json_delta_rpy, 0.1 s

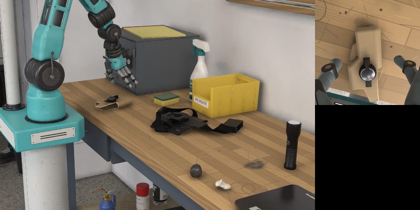R 355 60 102, 23 9 -97, 33 -94 -1, 74, tips 0 -45 122, 19 82 112, 0 44 123, -19 86 109. Camera -537 -1848 667, 47 83 -30, 87 -49 1

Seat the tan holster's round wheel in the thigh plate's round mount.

{"arm": {"position": {"x": 5.1, "y": 2.3, "z": -12.0}}}
